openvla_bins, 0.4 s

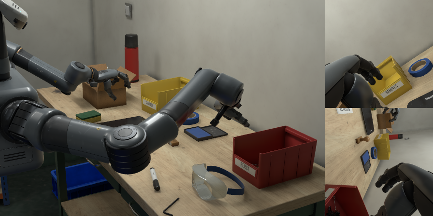R 233 33 1455, 60 54 58, -47 -35 81, 62, tips 16 8 124, 27 86 125, 6 86 125, -13 40 66. L -175 -72 1950, 41 69 60, -67 68 -31, 60, tips 17 -8 124, 27 -84 125, 6 -85 125, -13 -40 66. Camera 729, 1 -94 -33

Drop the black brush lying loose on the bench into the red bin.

128 127 127 128 128 128 164 128 128 128 128 128 128 128 128 128 128 128 128 128 128 128 128 128 128 159 128 128 128 128 128 128 128 128 128 128 128 128
